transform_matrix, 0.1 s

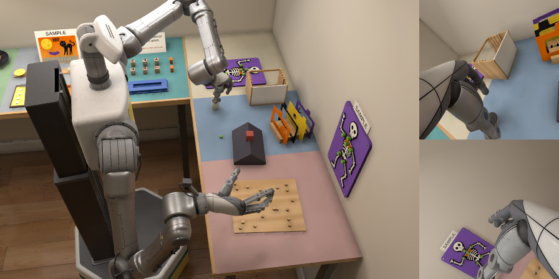R 434 -404 294, 84 54 3, 54 -84 0, 104, tips 9 -10 133, 25 112 135, 7 113 135, -11 113 131. L 505 142 125, 6 4 -100, -81 -59 -7, 24, tips 15 -23 122, 17 -78 124, 7 -47 80, -10 -44 71. Base. Camera 148 -1020 1233, 16 64 -75, 97 -25 0
right matrix: -0.021 0.539 0.842 0.434 -0.013 -0.842 0.539 -0.404 1.000 0.000 0.025 0.294; gripper: 0.104; thumb: 0.009 -0.010 0.133; index: 0.025 0.112 0.135; middle: 0.007 0.113 0.135; ring: -0.011 0.113 0.131
left matrix: 0.588 -0.806 0.061 0.505 -0.809 -0.587 0.039 0.142 0.004 -0.072 -0.997 0.125; gripper: 0.024; thumb: 0.015 -0.023 0.122; index: 0.017 -0.078 0.124; middle: 0.007 -0.047 0.080; ring: -0.010 -0.044 0.071
base: 0.000 0.000 0.000

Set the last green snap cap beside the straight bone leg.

right matrix: -0.023 0.540 0.841 0.434 -0.013 -0.842 0.540 -0.405 1.000 0.001 0.027 0.294
left matrix: 0.630 -0.774 0.058 0.488 -0.777 -0.628 0.043 0.092 0.003 -0.072 -0.997 0.105; thumb: 0.015 -0.024 0.123; middle: 0.007 -0.047 0.079; ring: -0.010 -0.043 0.071
